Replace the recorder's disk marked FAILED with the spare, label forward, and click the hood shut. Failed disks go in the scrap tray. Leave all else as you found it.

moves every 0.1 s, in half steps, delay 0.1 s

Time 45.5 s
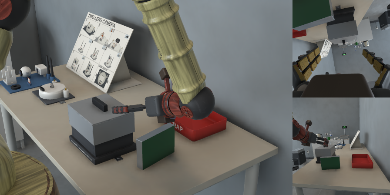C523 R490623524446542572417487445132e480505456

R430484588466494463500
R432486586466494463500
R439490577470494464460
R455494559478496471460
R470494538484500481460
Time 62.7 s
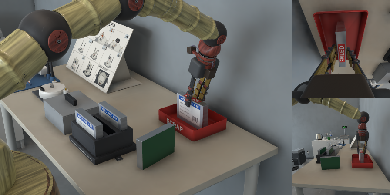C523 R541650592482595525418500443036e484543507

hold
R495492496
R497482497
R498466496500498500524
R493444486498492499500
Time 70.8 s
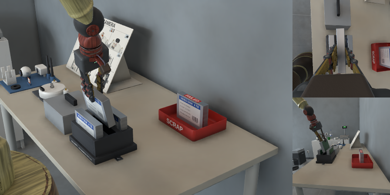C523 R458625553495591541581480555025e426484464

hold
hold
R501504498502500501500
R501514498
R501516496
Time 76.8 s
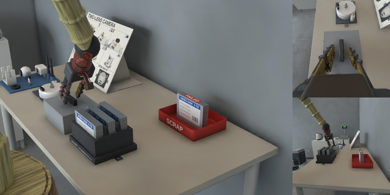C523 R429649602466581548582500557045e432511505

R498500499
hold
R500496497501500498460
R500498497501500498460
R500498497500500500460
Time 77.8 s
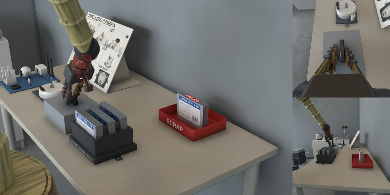C523 R428650603466581548582500558020e432513506

hold
hold
hold
hold
hold
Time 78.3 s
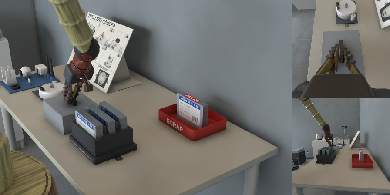C523 R428650603466581548582500558015e432513506

hold
hold
hold
R501494496
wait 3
R501480498
R501460498
R500430497
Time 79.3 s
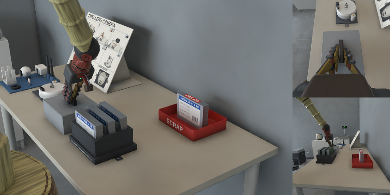C523 R428649603466581548582500558015e432512506

R501406493
R506390487
R515390476
R528400461
R540412444
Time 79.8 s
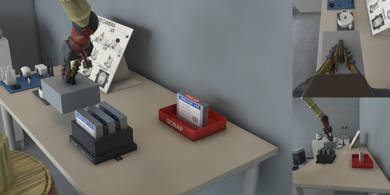C523 R430626600467581548582500557015e429498494

R550432429
R556450419
R561470410500500500500
R564484407
R564490407
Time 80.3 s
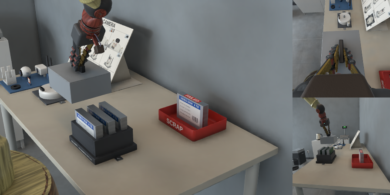C523 R444610581466581549582499557015e430487476

R564494407
R560500412
R553506419
R537516447
R516524475
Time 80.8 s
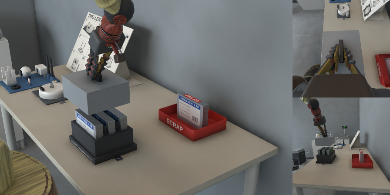C523 R460610558466581549582500557015e434485464

R504518493
hold
hold
hold
hold
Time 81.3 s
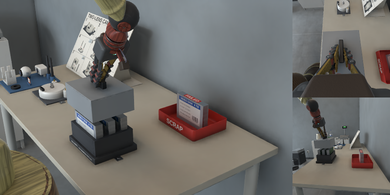C523 R462614556467581548582500557015e436486465

hold
hold
R500498497
hold
hold
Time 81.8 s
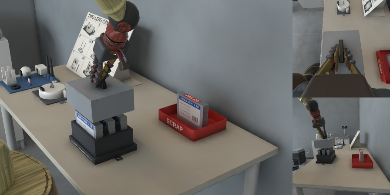C523 R462614556467581548582500557015e436486465

hold
R497508497500500497500
R490522499498500493500
R482538500496500489500
R479544500496502486500
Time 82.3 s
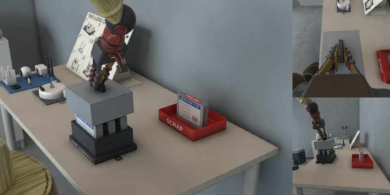C523 R461617556468582547582498557015e435487466

R483536499499502489500
R491526495500500494500
R498522496
R504516498
R505504497
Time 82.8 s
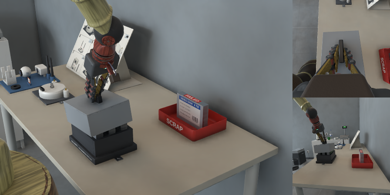C523 R458627556475585546582493557015e434489469

R508498497
R511494493
R514496493
R514498493500500500500
R514502493500500503500
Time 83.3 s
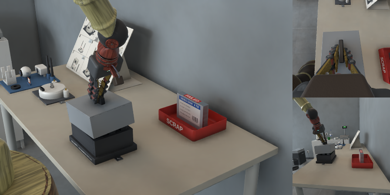C523 R460628556474585547582494557015e436490470

R514504493500500506500
R516506493501500508500
R514506493501500508500
R511508493502500507500
R504508495
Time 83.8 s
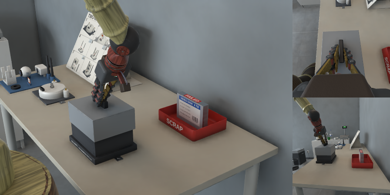C523 R463631556467581548582501557015e442494472

R497510497
R494512498
R498516496
R500520497499500502500
R501526498
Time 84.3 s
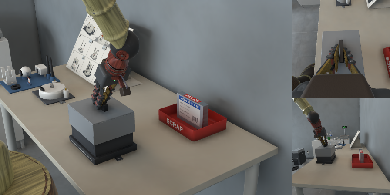C523 R462633555467581548582500557015e443496473

hold
Re519506521
hold
hold
R501516498
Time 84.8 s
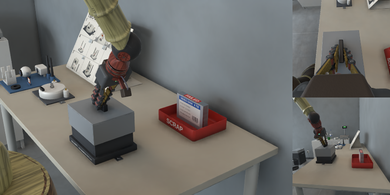C523 R462633555465580549582501557015e445496475

R501508498
R503498500
R504490498
R504488498
hold
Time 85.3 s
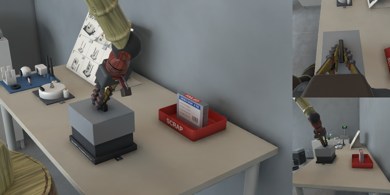C523 R462633555465581548582501558015e444495474

hold
R504490498500502500518
hold
hold
hold
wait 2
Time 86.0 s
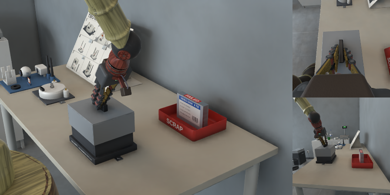C523 R462633555466581548582501557019e444495474

hold
R497498497
R501490493500500500527
R506478487
R516456475501500498540
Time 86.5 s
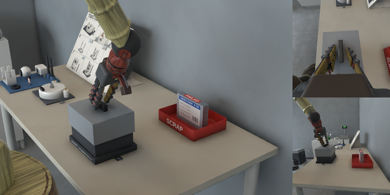C523 R463632555466581548582501557037e444494473

R527434460500500500540
R534418450500500500540
R536414449500500500540
R529426457500500500540
R520448470499498502540
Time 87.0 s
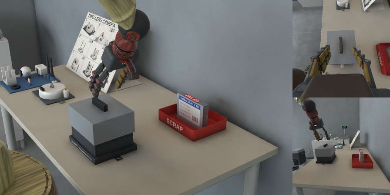C523 R470615545467581548582500557079e438486461

R511472483499498502540
R505488494499500502536
hold
hold
hold
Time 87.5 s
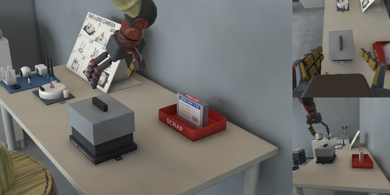C523 R473608541466581548582501557122e437483458

hold
R500498497
hold
hold
hold
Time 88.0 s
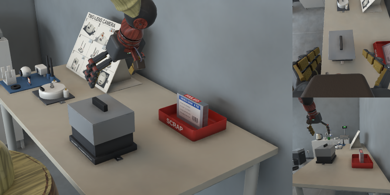C523 R473608541466581548582501557132e437483458

hold
hold
hold
hold
hold
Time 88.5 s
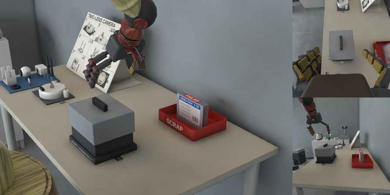C523 R473608541466581548582501557132e437483458

done
